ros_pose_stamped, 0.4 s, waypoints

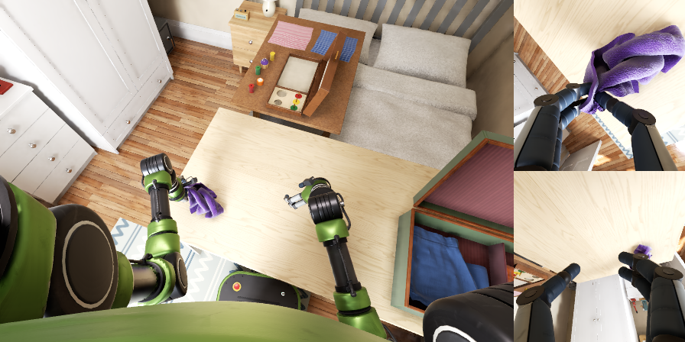R 448 -79 234, 27 42 -87, -84 55 0, 52, tips 0 -35 145, 12 34 147, -12 34 146. L 444 350 122, 37 4 -93, -82 -45 -35, 1, tips 0 3 143, 12 -15 146, -12 -14 146. Base. Head 8 62. Camera 96 10 1029, 46 7 -88, 14 -99 0
right_pose: {position: {x: 0.4478, y: -0.0787, z: 0.2345}, orientation: {x: -0.459, y: 0.850, z: 0.125, w: 0.226}}
right_gripper: {position: 0.0522}
right_thumb: {thumb_x: 0.0000, thumb_y: -0.0354, thumb_z: 0.1454}
right_index: {index_x: 0.0115, index_y: 0.0341, index_z: 0.1466}
right_middle: {middle_x: -0.0115, middle_y: 0.0337, middle_z: 0.1464}
left_pose: {position: {x: 0.4440, y: 0.3504, z: 0.1223}, orientation: {x: -0.839, y: 0.510, z: -0.149, w: 0.117}}
left_gripper: {position: 0.0007}
left_thumb: {thumb_x: 0.0000, thumb_y: 0.0034, thumb_z: 0.1431}
left_index: {index_x: 0.0115, index_y: -0.0148, index_z: 0.1458}
left_middle: {middle_x: -0.0115, middle_y: -0.0142, middle_z: 0.1457}
base: {forward: 0.0000, left: 0.0000, turn_left: 0.000}
head: {pan: 0.141, tilt: 1.083}

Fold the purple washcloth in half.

right_pose: {position: {x: 0.4478, y: -0.0787, z: 0.2344}, orientation: {x: -0.459, y: 0.850, z: 0.125, w: 0.226}}
right_gripper: {position: 0.0527}
right_thumb: {thumb_x: 0.0000, thumb_y: -0.0357, thumb_z: 0.1454}
right_index: {index_x: 0.0115, index_y: 0.0344, index_z: 0.1467}
right_middle: {middle_x: -0.0115, middle_y: 0.0339, middle_z: 0.1464}
left_pose: {position: {x: 0.4566, y: 0.3282, z: 0.1556}, orientation: {x: -0.892, y: 0.392, z: -0.194, w: 0.115}}
left_gripper: {position: 0.0000}
left_thumb: {thumb_x: 0.0000, thumb_y: -0.0200, thumb_z: 0.1275}
left_index: {index_x: 0.0115, index_y: 0.0056, index_z: 0.1368}
left_middle: {middle_x: -0.0115, middle_y: 0.0082, middle_z: 0.1357}
